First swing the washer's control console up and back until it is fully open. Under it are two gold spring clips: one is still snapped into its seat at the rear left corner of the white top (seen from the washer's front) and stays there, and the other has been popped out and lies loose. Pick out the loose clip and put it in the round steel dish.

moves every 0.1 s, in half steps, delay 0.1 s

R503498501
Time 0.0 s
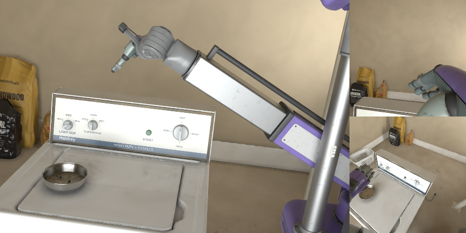C521 R468570548439568540522466592093t515490622i521603619m504605623r487605619l472601598e518559504

R511504515506494499500
R524512533519486498500
R540518554531478497500
R552524564541472494500
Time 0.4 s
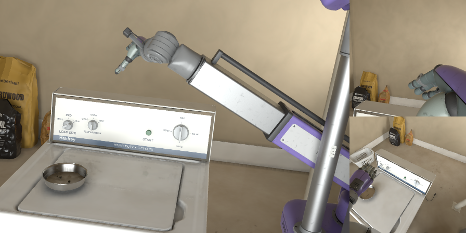C521 R471571552437566542516459590093t515490622i521603619m504605623r487605619l472601598e522562506

R560526569547470492500
R564526567549470493500
R563526570549470493500
R564528572552472494500
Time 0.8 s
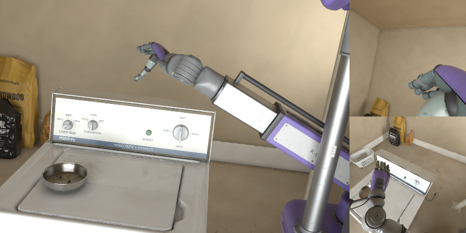C521 R482576566431555547496432573093t515490622i521603619m504605623r487605619l472602598e540578520

R563530574552472494500
R562530573551472492500
R564532572550472490500
R566532571550472490500
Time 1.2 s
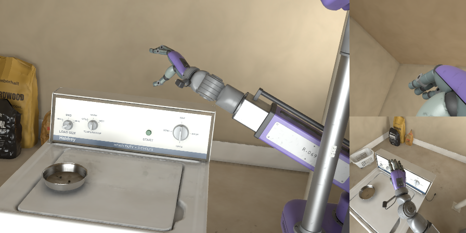C521 R493582581424541551479411541093t515490622i521603619m504605623r487605619l472602598e560594537

R568532570550472488500
R572532570550474488500
R578532570551474486500
R584532567551474486500
